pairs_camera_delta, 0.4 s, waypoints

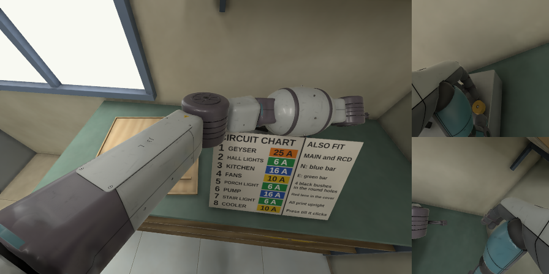R 564 -59 320, 0 62 78, 54 -66 52, 119, tips 21 -14 152, 30 130 154, 6 130 155. L 427 -30 733, 0 63 78, 22 76 -61, 20, tips 24 -30 133, 25 -87 135, 8 -54 93. Base. Head 3 52. Camera 624, 0 -62 -79

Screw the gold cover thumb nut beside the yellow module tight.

R: position x=+1 y=+0 z=+0 rotation rx=+0.0 ry=+0.0 rz=-0.1 thumb thumb_x=+0 thumb_y=+0 thumb_z=+0 index index_x=+0 index_y=+0 index_z=+0 | L: position x=+0 y=+2 z=-1 rotation rx=+0.0 ry=-0.1 rz=+0.1 grip=-14 thumb thumb_x=+0 thumb_y=-10 thumb_z=+0 index index_x=+1 index_y=+10 index_z=+0 middle middle_x=+0 middle_y=+1 middle_z=+0 | base forward=+0 left=+0 turn_left=+0.0
